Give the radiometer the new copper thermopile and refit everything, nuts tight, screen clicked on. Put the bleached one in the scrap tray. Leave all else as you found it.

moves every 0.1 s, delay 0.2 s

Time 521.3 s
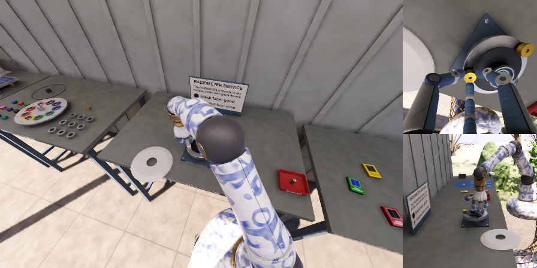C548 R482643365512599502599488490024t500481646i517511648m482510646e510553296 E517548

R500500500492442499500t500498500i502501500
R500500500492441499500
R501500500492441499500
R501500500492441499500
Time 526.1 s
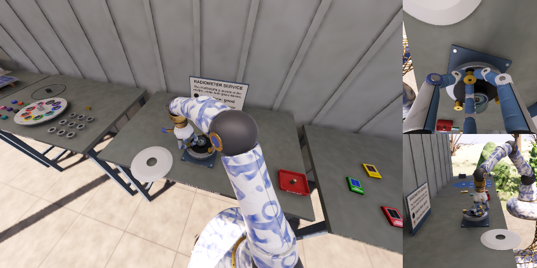C548 R482644365511599502551492586018t500484645i514508645m484509646e516553299 E517548

R501498500508559501500
R500499499508560501500
R500499499508560501500
R500498499507554501500
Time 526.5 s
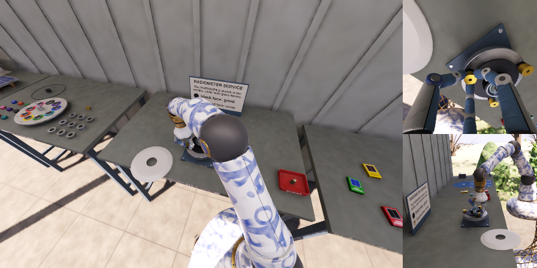C548 R482644365512599502598488513018t500484645i515508646m484509646e511553297 E517548

R500498499504535500500
hold
hold
R500498499500500500500
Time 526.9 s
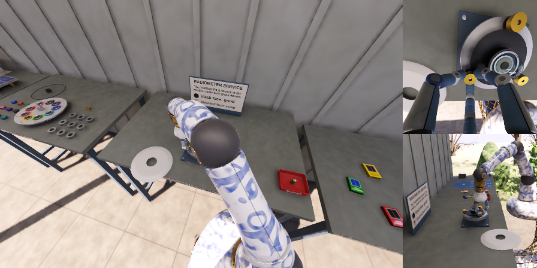C548 R482644365512599502574493434018t500484645i515508646m485509646e506554294 E517548

Rt500507497i487496493m512492493
R499498499500498500500t500502499i495499498m504497498
R499498499500494499500t500499500i501500500m499500500
R500497499498483499500t500499500i501501500m499501500
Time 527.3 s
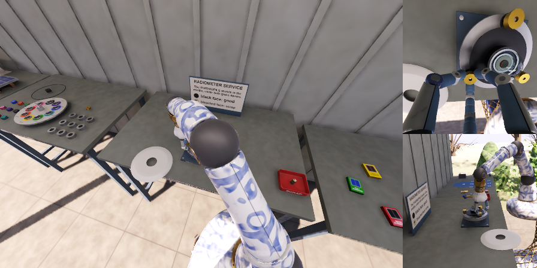C548 R482644365512599502573493432018t500484645i515508646m485509646e506554294 E517548

R500496499496470499500t500498500i501501500m499501500
R500497500494457499500t500498500i501501500m498501500
R500497500493446499500t500498500i502501500m498501500
R500498500492442499500
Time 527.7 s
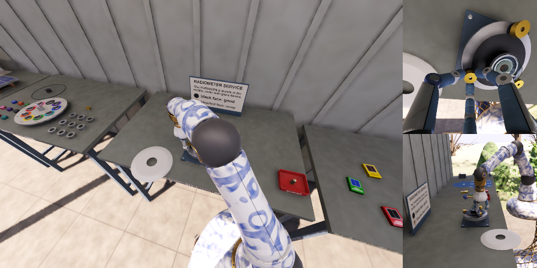C548 R482644365512599502587490452023t500482646i517510647m483510646e508553295 E517548

R501498500492441499500t500499500i502501499m499501500
R500499500492440499500t500498500m499501500
R500500499492441499500t500498501i501501500m499501500
R500500499492441499500t500498501m499500500e514500509
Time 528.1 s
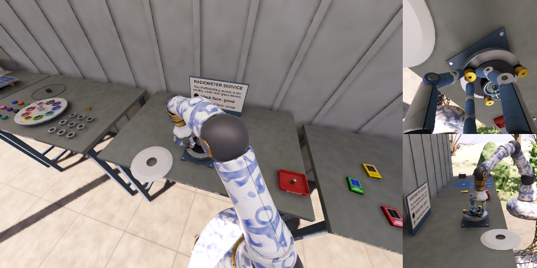C548 R482643365512599502593488534027t500480646i519511647m481511646e512553297 E517548

R501500500492440499500m499500500
R501500501492441499500t500499500
R500500500492442499500
R500500500492441499500
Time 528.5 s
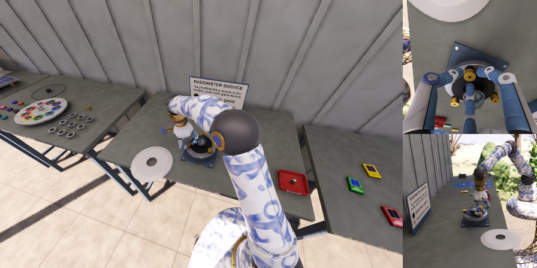C548 R482643365512599503531494595030t500477647i520512647m480512646e518553300 E517548

R500500500492441499500
R500499500492441499500
R501499500492442499500
R501500500492441499500
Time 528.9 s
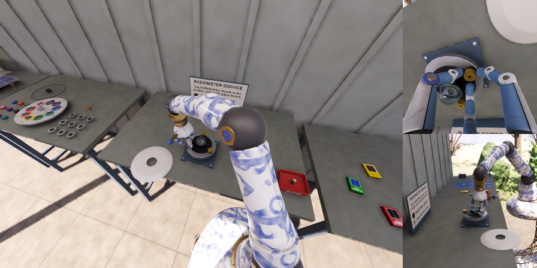C548 R482643365512599502446505584031t500477646i520512647m480512646e522553304 E517548

R500501500493441499500
R500501500493441499500
R500502499492441499500
R500503500492441499500
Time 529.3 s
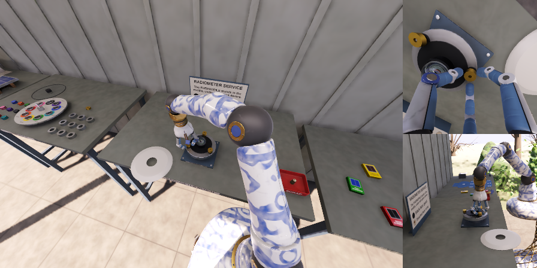C548 R482643365512599502401512511031t500477646i520512647m480512646e527555306 E517548

R500503500492441499500
R501502500493440499500
R500502500493444499500
R500501500496466499500
